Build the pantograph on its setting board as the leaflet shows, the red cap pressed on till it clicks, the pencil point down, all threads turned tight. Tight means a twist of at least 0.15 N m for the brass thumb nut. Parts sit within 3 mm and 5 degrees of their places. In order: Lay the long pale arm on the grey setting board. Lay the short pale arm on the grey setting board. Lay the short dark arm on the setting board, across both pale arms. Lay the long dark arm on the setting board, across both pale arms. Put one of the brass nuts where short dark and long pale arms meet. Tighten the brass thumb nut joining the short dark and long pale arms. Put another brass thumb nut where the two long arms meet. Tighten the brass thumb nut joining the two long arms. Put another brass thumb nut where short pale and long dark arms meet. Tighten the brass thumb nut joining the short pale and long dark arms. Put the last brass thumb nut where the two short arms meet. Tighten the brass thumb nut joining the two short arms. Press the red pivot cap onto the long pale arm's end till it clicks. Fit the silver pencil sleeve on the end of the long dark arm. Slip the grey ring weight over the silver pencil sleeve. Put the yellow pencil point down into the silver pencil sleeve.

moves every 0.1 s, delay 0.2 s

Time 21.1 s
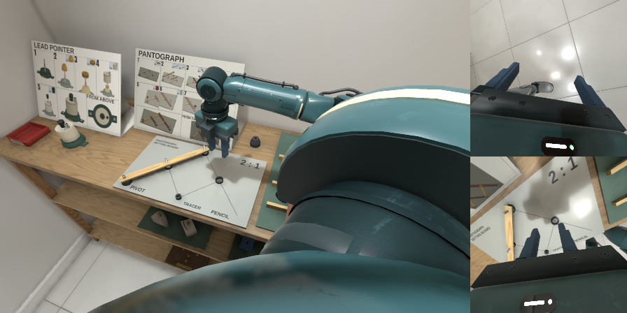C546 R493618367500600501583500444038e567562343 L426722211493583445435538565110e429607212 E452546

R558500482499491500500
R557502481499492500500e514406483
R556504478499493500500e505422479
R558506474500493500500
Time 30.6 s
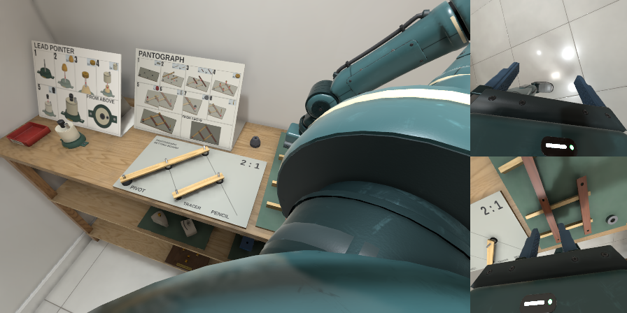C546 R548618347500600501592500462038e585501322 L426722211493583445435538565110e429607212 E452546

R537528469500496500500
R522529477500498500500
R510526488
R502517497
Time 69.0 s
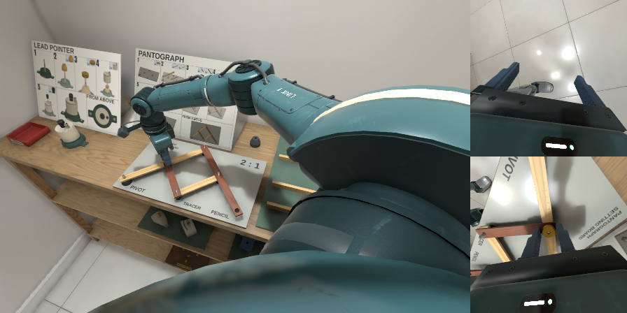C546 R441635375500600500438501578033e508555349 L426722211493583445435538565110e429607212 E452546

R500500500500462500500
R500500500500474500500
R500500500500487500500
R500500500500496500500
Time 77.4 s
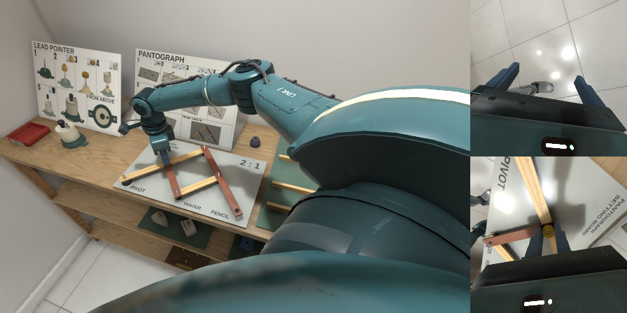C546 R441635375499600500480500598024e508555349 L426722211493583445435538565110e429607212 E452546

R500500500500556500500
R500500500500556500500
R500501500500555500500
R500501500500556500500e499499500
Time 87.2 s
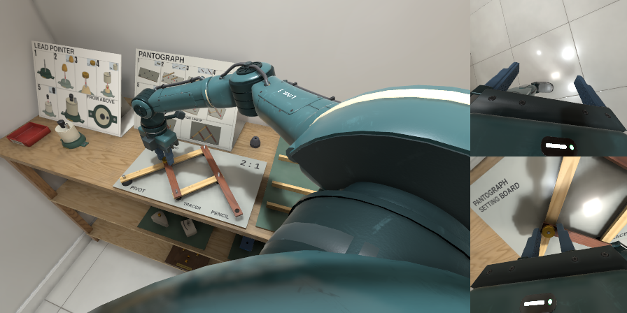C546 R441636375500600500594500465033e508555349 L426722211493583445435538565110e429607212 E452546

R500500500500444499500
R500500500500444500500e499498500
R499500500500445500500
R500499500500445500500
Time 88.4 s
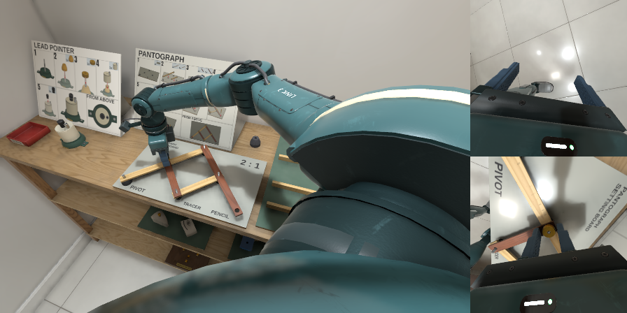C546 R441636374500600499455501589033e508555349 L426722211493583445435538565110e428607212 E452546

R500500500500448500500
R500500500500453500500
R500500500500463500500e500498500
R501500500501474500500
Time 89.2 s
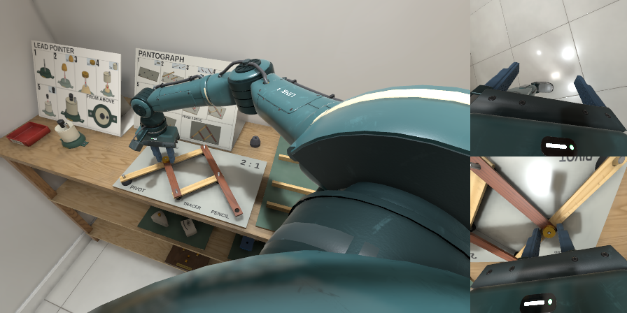C546 R441636375500600500401500511033e508555349 L426722211493583445435538565110e428607212 E452546

hold
hold
hold
R500500501500502500500
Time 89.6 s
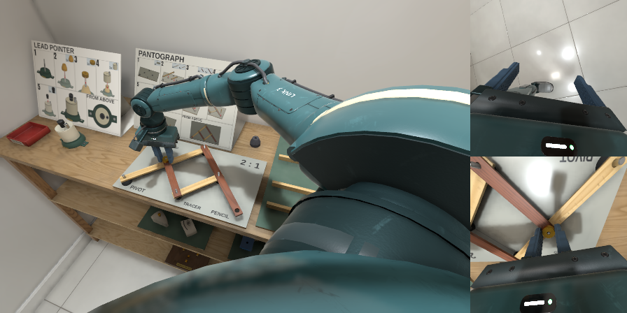C546 R441636374500600500401500511024e507555349 L426722211493583445435538565110e428607212 E452546

R500500500500511500500
R500500500500523500500
R500500500500535500500
R500500500500545500500e500498500
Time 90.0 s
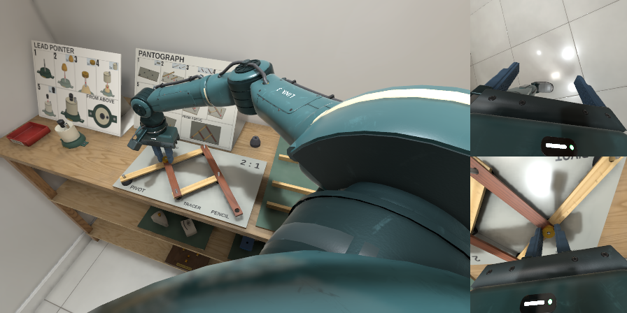C546 R441636374500600500404500526024e508555349 L426722211493583445435538565110e428607212 E452546

R500500500500551500500
R500500500500555500500
R500500500500557500500
R500500500500557500500e500498500
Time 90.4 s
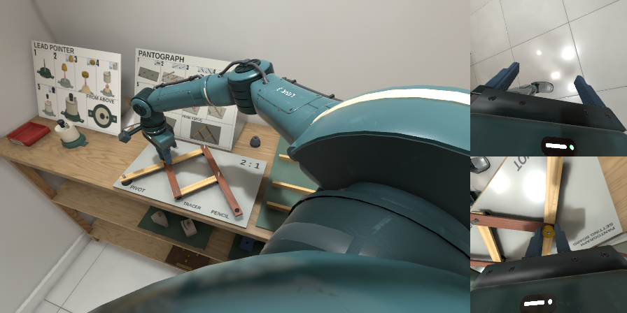C546 R441636375500600500443500582024e508555349 L426722211493583445435538565110e428607211 E452546

R500500500500556500500
R500500500500556500500
R500500500500556500500
R500500500500555500500e500498500
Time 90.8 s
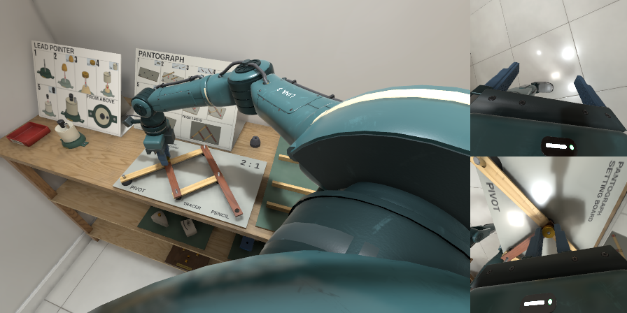C546 R441636375500600500511500599024e508555349 L426722211493583445435538565110e429607212 E452546

R500500500500555500500
R500500499500556500500
R500500499500557500500
R500500500500556500500e500499500
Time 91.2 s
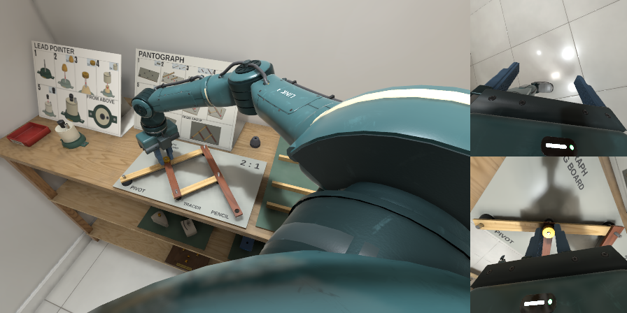C546 R441636375499600500584500554024e508555349 L426722211493583445434538565110e429608212 E452546

R500500500500555500500
R500500500500550500500
R500500500500539500500
R500500501500526500500
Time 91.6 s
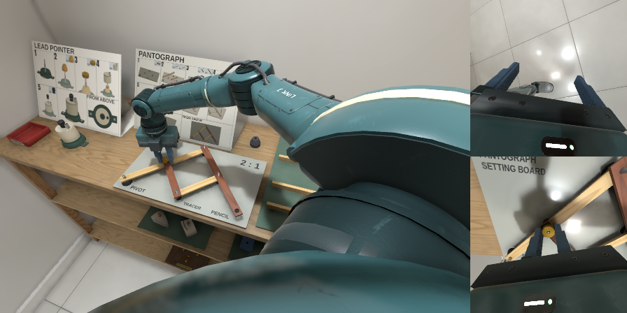C546 R441636374500600500598500482025e508555349 L426722211493583445435538565110e429608212 E452546

R500500500500514500500
hold
hold
hold
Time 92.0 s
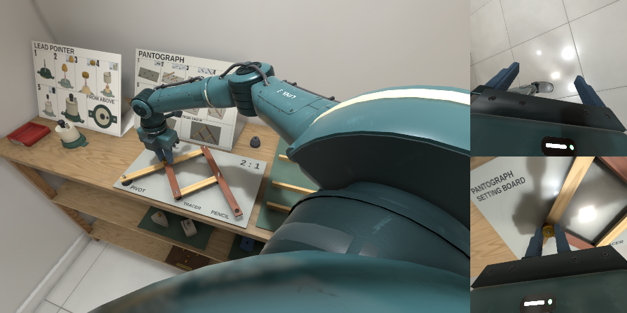C546 R441636375500600500592500460024e508556349 L426722211493583445435538565110e429608212 E452546

R500500500500509500500e501497500
R500500500500518500500
R500500500500528500500
R500500500500535500500
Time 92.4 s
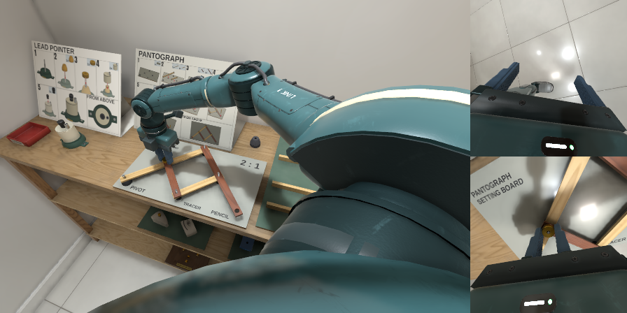C546 R441636375500600500587500450024e508555349 L426722211493583445435538565110e429607212 E452546

R500500500500538500500
R501500500500536500500e499497501
R501500500500529500500
R501500500500521500500
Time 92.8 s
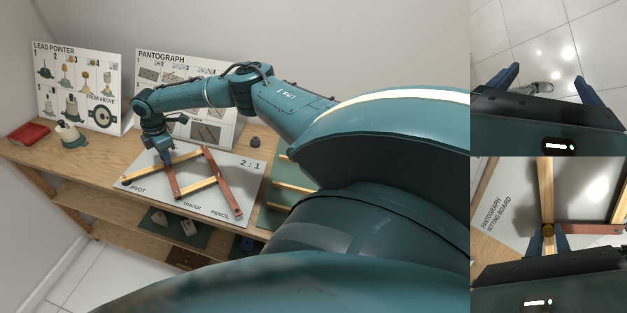C546 R441636375500600500553500415024e508555349 L426722211493583445435538565110e429607212 E452546

R500500500500511500500
hold
hold
R500500500500501500511
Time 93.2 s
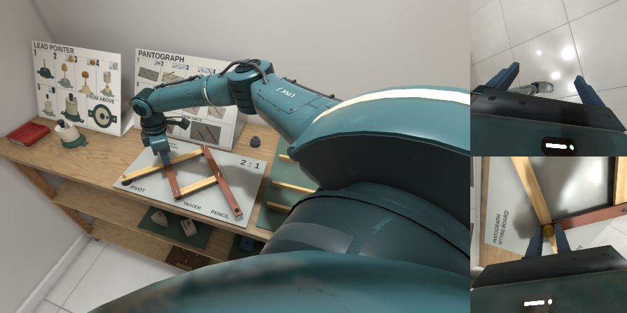C546 R441636375500600500536500407024e507555349 L426722211493583445435538565110e429607212 E452546

hold
hold
hold
R500500500
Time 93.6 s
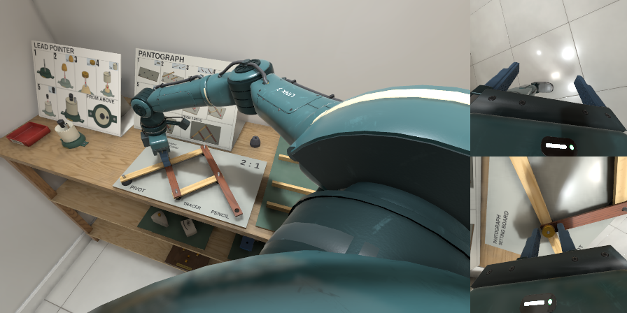C546 R441636375500600500535500406035e507555349 L426722211493583445435538565110e429607212 E452546

hold
R500498500
R501489499500498500500
R501479499500496500500
R502469499500494500500
R504466499500492500505
R511468501500486500500
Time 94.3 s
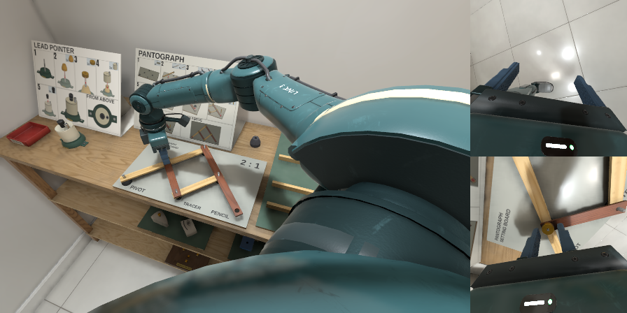C546 R441631374500600500538500407035e509552350 L426722211493583445435538565110e429607212 E452546

R521473505500479500500
R535479509499472500500
R545482512499467499500e542486507
R553486513500465500500
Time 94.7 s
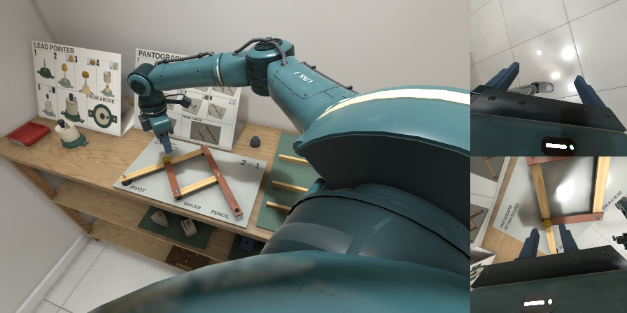C546 R448617376499600501559501419040e521545354 L426722211493583445435538565110e429607212 E452546

R556490513500464500500
R559495512499465500500
R561497511499464499500
R562500510499464499500
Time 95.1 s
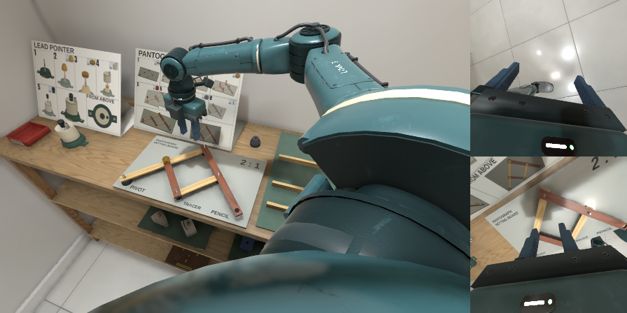C546 R469612381499600501591501458040e542541355 L426722211493583445435538565110e428607212 E452546

R561501508500464500500
R562504507500464500500
R563505506500464500500
R562508505500464500500
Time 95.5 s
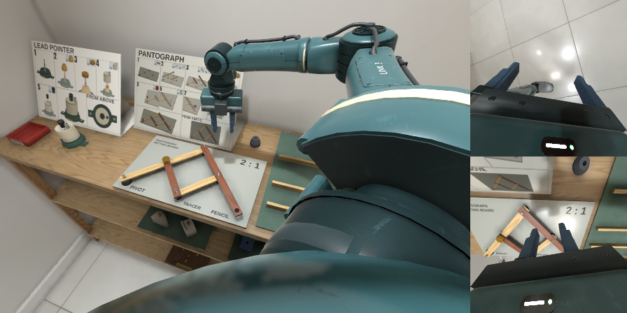C546 R495611386499600501600501508040e563541349 L426722211493583445435538565110e428607211 E452546

R563509504500464500500
R561511502500464500500
R561512501500464500500
R559514500500464500500
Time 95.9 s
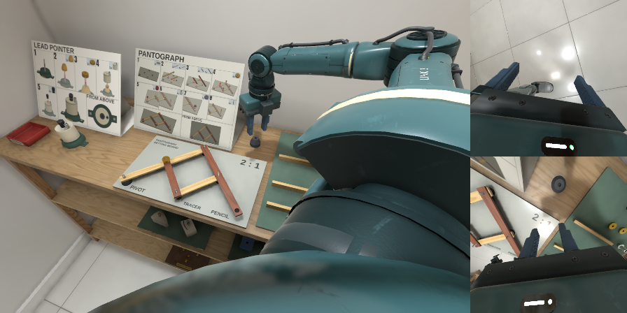C546 R521615388499600500583500556040e580540340 L426722211493583445435538565110e428607211 E452546

R557516499500464500500
R555518498500464500500e519497482
R552518498500464500500e516500483 Le502500501
R549520497501463500500
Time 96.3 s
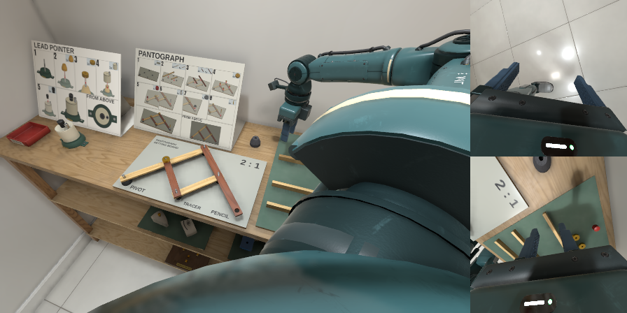C546 R546621388499600500545501589040e589538331 L426722211493583445435538565110e428607211 E452546

R543521497501464500500
R534522497500468500500
R523521498500472500500
R512520499501481500500
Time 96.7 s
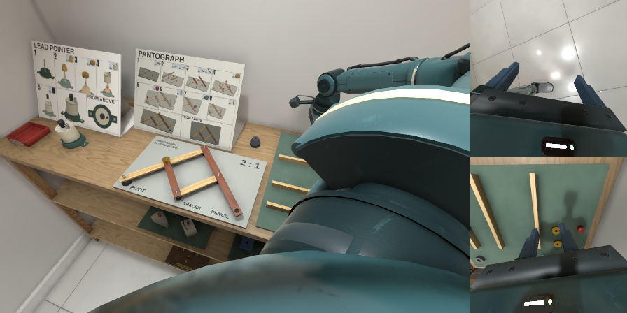C546 R565629387500600500495500600040e593538327 L426722211493583445435538565110e429607212 E452546

R506518500501490500500
R502511500500496500500
R500504500
hold
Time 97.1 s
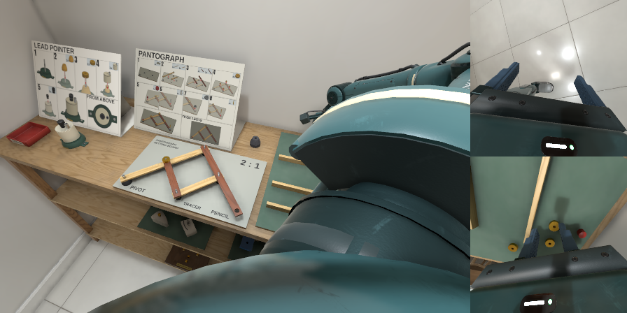C546 R570637387499600500473500596040e591538329 L426722211493583445435538565110e429607212 E452546

R500500500
R500501501
R501504506501500499500
R501508511
R501512509501500499500
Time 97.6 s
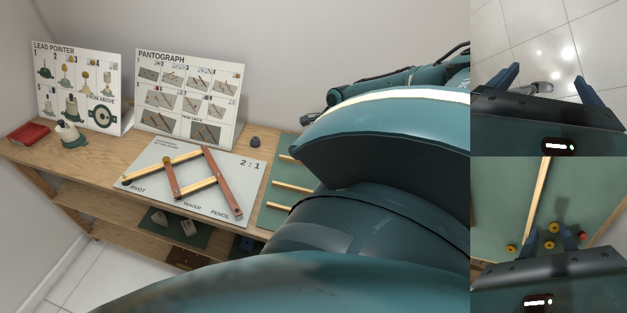C546 R570638387500600499472500596040e590539330 L426722211493583445435538565110e429607212 E452546

R500514504
R500509500
hold
R500500500
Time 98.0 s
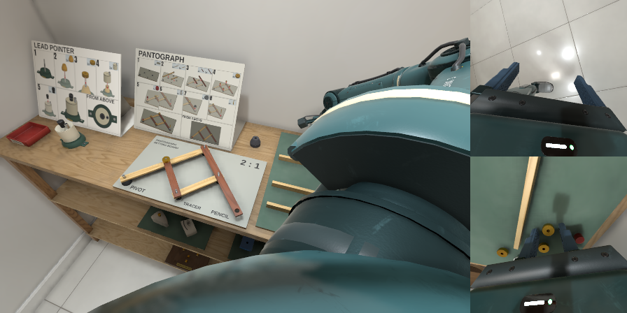C546 R570642390501600500471500596040e587540333 L426722211493583445435538565110e429607212 E452546

R500500500500500500460
hold
hold
hold
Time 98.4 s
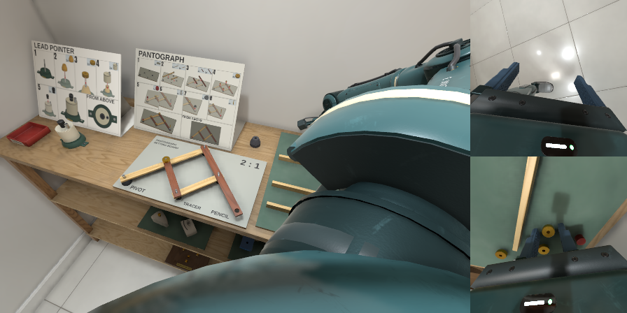C546 R570643390501600501471500596028e587540334 L426722211493583445435538565110e429607212 E452546

hold
hold
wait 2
R499490499500499500500
R498480498500497500500
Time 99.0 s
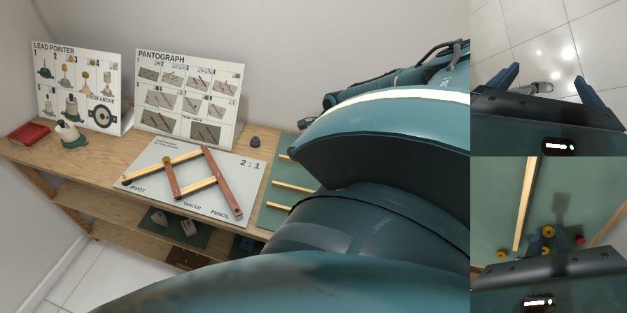C546 R570643390501600500471500596023e587540334 L426722211493583445435538565110e429607212 E452546

R497471498500496500500
R495467497500495500500
R490465495500492500500
R483466493500487500500
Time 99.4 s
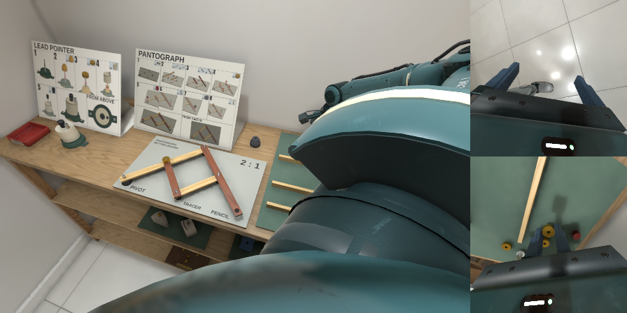C546 R569632389501600501466499594023e592538328 L426722211493583445435538565110e429607212 E452546

R469469492500479501500e507500492
R456471491499472501500e500503500
R446475492499468500500
R440479493500466500500
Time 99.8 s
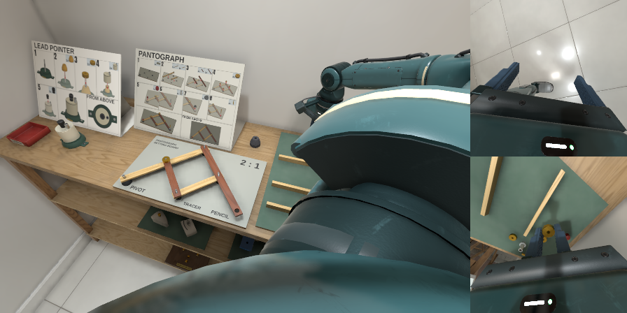C546 R560620386500600502447499585023e595537325 L426722211493583445435538565110e429607212 E452546

R438484496500466500500
R438488498500466500500
R437492500500466500500
R437495502500466500500
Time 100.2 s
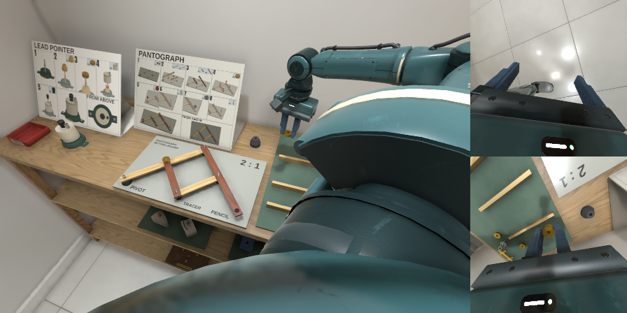C546 R532612384500600501410500544023e586538334 L426722211493583445435538565110e429607212 E452546

R435498505500466501500
R436502507500467501500
R438506509500467500500e450503526
R438509510501466500500
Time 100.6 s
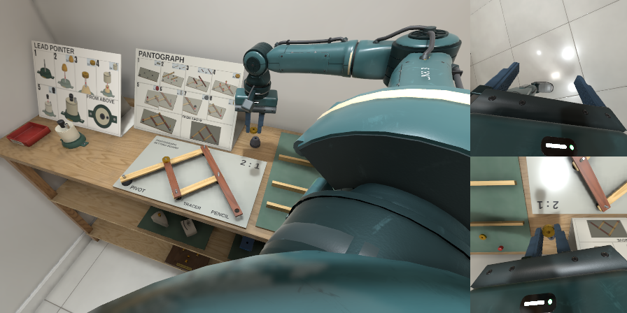C546 R505611385500600500400500497023e569541346 L426722211493583445435538565110e429607212 E452546

R439513513501466500500
R443519513501468501500
R454525513501472501500
R467529511501477501500
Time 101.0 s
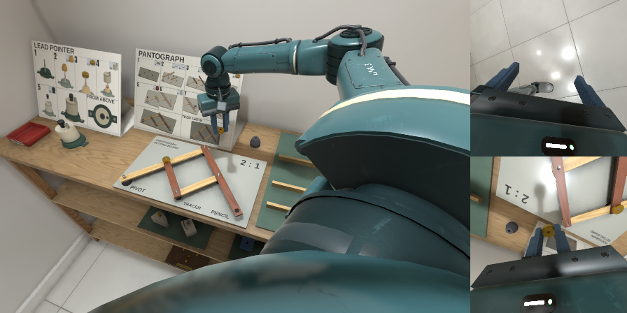C546 R480617389500600500413500451023e545544354 L426722211493583445435538565110e429607212 E452546

R483527507501486500500
R494522503
R501512501
hold
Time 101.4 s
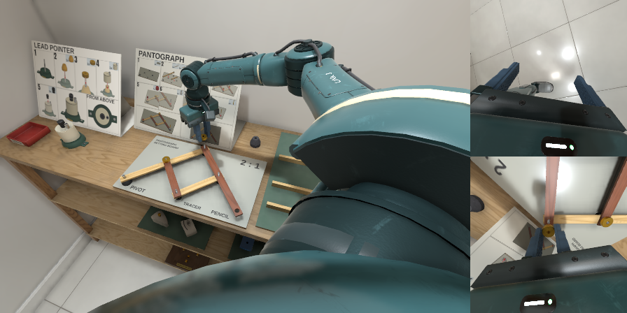C546 R471627392500600500426500433023e533549355 L426722211493583445435538565110e429607212 E452546

R501500500
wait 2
R500503499499500500500
R499506498
R499508499
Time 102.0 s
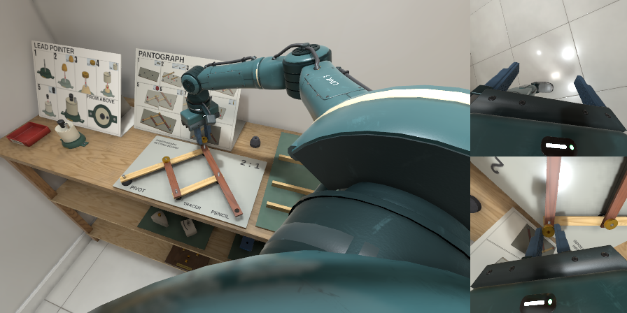C546 R471628392500600501426500433023e533550355 L426722211493583445435538565110e429607212 E452546

R500507500
hold
R500501500
hold
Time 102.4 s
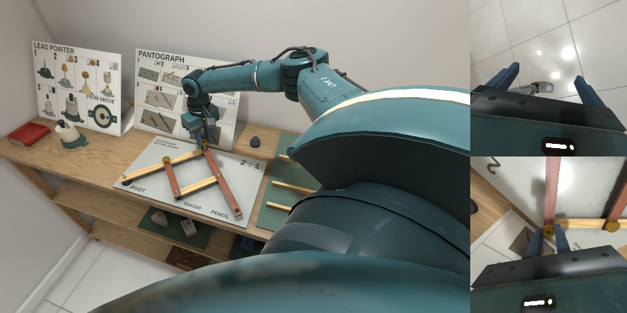C546 R471632391500600500426500433023e532551354 L426722211493583445435538565110e429607212 E452546

hold
R500503500
R499506500
R499509500e495501500
R500509500
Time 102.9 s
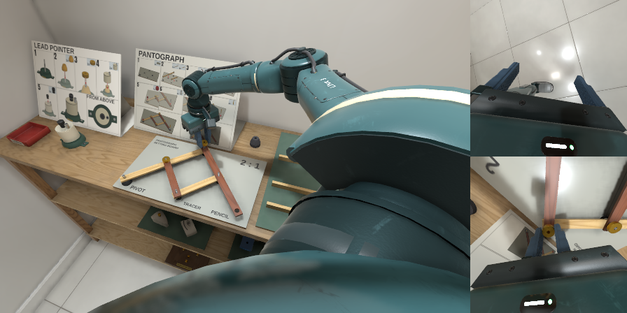C546 R471633391500600500425500433023e532552354 L426722211493583445435538565110e429607212 E452546

R500505500
hold
hold
R500501500500511500500
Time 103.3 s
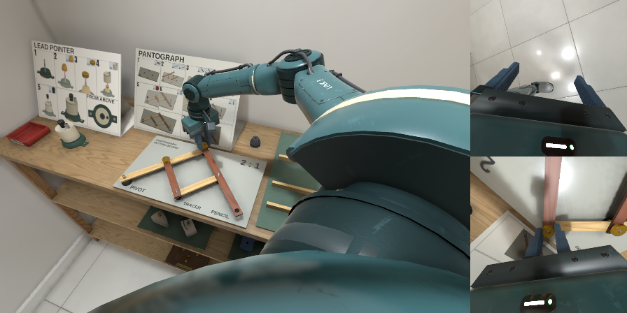C546 R471635391500600500426500433023e531552354 L426722212493583445435538565110e429607212 E452546

R500501500500523500500
R500501500500535500500
R500501500500542500500
R500501500500549500500e500499500
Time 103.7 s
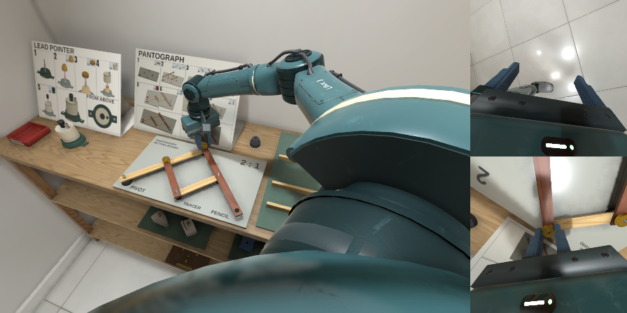C546 R471635391500600500410500457023e531552354 L426722211493583445435538565110e429607212 E452546

R500501500500553500500
R500501500500555500500
R500501500500555500500e499499500
R500501500500554500500
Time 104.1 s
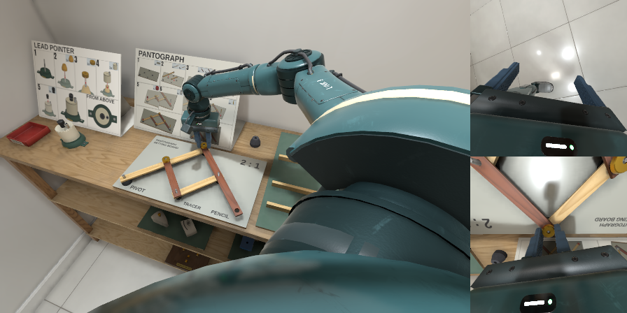C546 R471635391500600500402500519023e531552354 L426722212493583445435538565110e429607212 E452546

R500501500500555500500
R500501499500555500500
R500501499500555500500e500499500
R500501500500555500500
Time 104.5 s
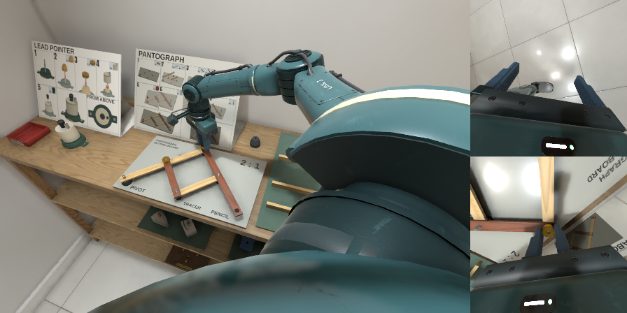C546 R471635391500600501451500587023e531553354 L426722211493583445434538565110e429607212 E452546

R500501500500555500500
R500501500500554501500e499499501
R500501500500555501500
R500501500500554500500
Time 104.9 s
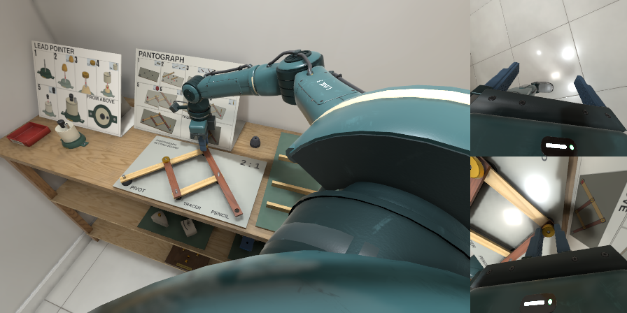C546 R471635391500600500528500596023e531552354 L426722212493583445435538565110e429607212 E452546

R500501500500554500500
R500501500500554500500
R500501500500555500500e500499500
R500501500500555500500
